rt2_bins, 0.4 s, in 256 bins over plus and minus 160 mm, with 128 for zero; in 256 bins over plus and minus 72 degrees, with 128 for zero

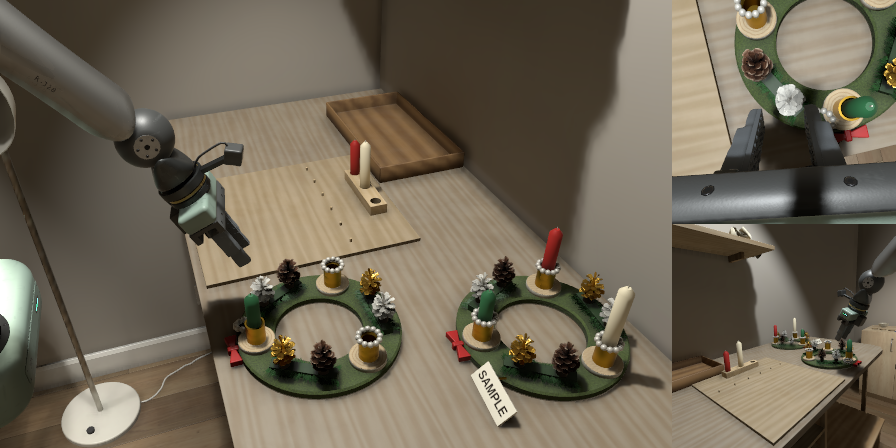R 478 -39 1024, 46 -8 -88, -17 -99 0, 33. Camera 387 -767 1572, 26 78 -57, 94 -33 -1

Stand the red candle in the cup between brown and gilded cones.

0 172 190 129 128 128 132 179
